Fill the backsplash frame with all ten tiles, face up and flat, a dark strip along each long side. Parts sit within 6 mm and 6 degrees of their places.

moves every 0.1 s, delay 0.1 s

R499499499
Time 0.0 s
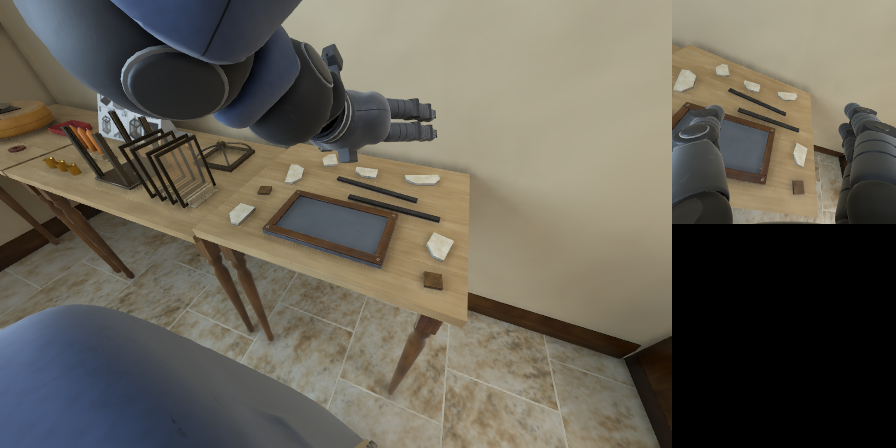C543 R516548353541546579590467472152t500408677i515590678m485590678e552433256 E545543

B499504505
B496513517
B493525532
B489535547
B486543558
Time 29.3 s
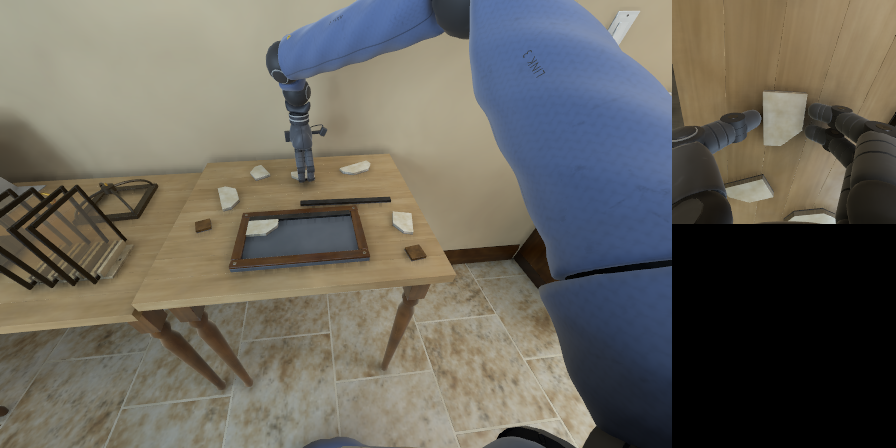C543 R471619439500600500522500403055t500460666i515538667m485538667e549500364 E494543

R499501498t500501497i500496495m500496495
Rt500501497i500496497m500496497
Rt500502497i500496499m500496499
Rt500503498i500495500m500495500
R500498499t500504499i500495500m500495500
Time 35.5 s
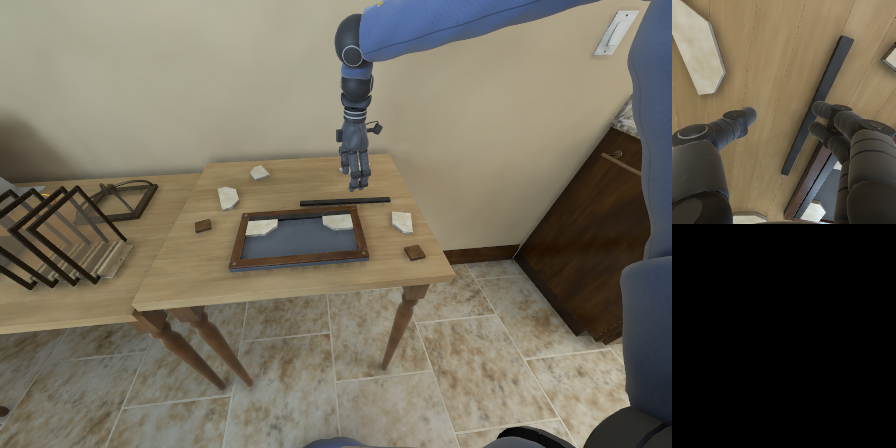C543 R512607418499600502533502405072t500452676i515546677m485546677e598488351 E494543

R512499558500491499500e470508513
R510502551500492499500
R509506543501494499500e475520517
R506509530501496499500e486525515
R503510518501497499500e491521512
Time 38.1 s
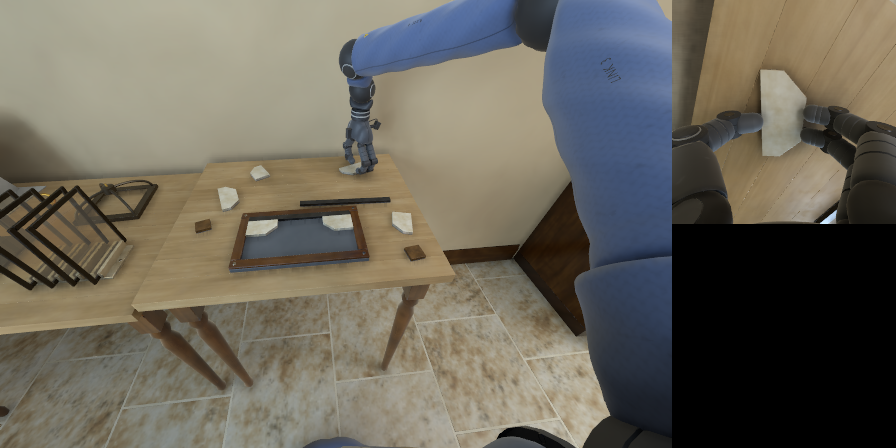C543 R519620451500600500548500412045t500464660i515531660m485532660e581503363 E494543

R499498499t500503499i500497499m500497499
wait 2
Rm500496499
hold
Rt500504498i500496499
hold
R500498499t500506498i500495499m500495499
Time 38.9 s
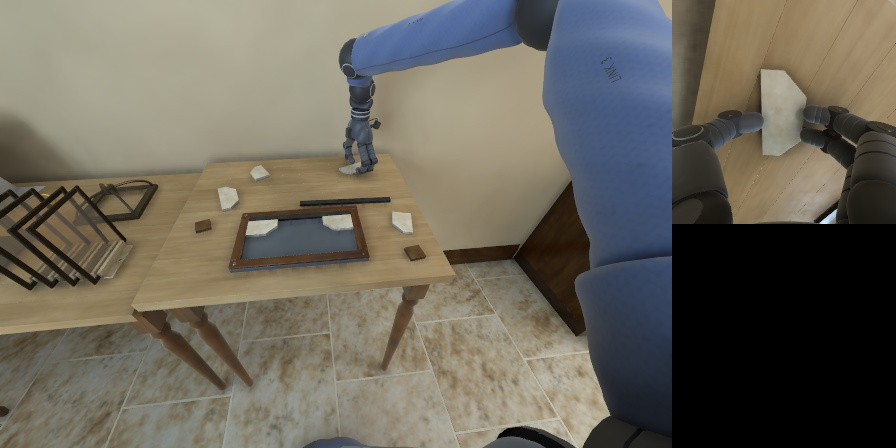C543 R518619451500600500548500412045t500464660i515531660m485531660e581503363 E494543

hold
R499492497
R497483494
R492476486501501500500t500507497i500494498m500494498
R485474474501503501500
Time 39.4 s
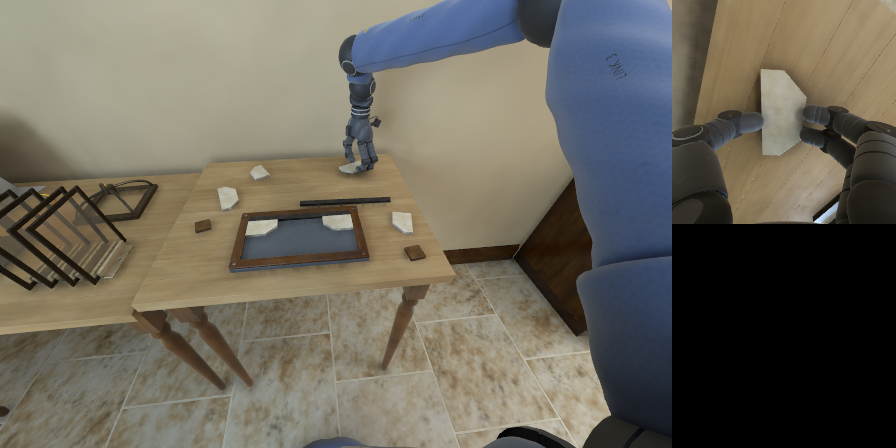C543 R518616450500600500548500412045t500464660i515531661m485531660e582501362 E494543

R479479462501505501500
R474487452501507500500e511490492
R471493447500508500500e509493494
R469497445500507500500e508497496
R469498444500507501500e506499498
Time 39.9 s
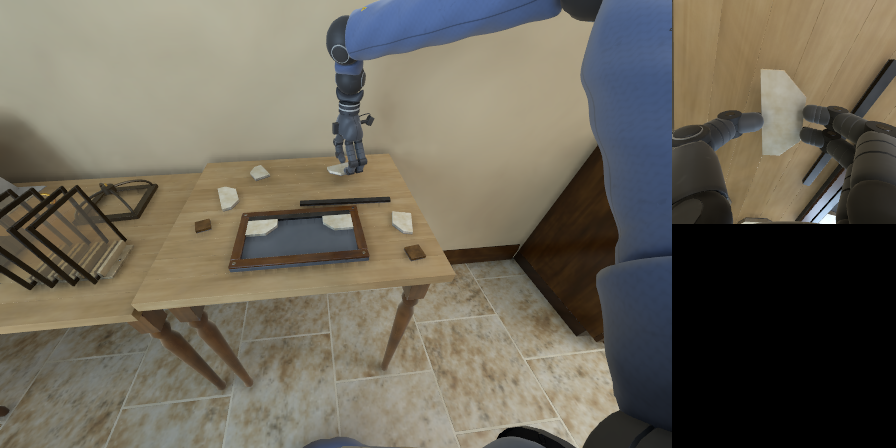C543 R507608429500600503538503408045t500464660i515531661m485531660e589493357 E494543

R470499444500508501500e503499499
R470498444500508501500
R469499444500507500500
R470499445500507500500
R470499445500508500500e487498502
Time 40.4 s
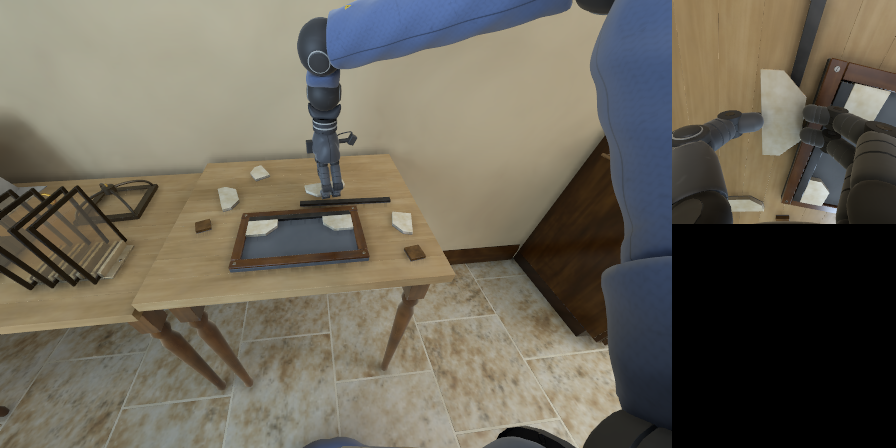C543 R490608398499600506525506403045t500464660i515531661m485531660e589491356 E494543

R472501449501507501500e484497502
R475504455500506501500
R481507466499505500500
R487510478499503500500
R492508487
